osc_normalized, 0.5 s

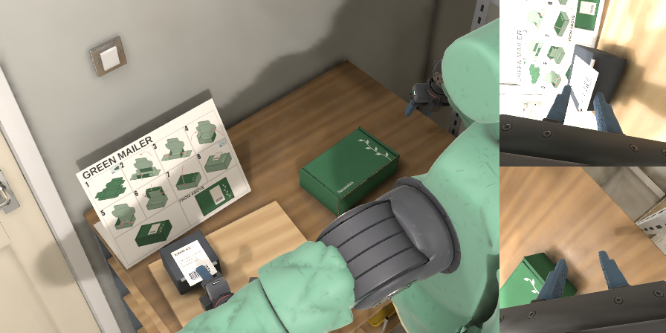R 681 -407 131, 37 7 -93, -36 -91 -21, 50. L 522 370 112, 94 2 -34, -34 -1 -94, 36. Base. Camera -336 614 1515, 60 -28 -75, -49 -87 -7

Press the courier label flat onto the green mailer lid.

[0.000, 0.000, 0.000, 0.000, 0.000, 0.000, 0.09, 0.025, -0.006, -0.014, 0.000, 0.000, 0.000, 0.79, 0.000, 0.000, 0.000]
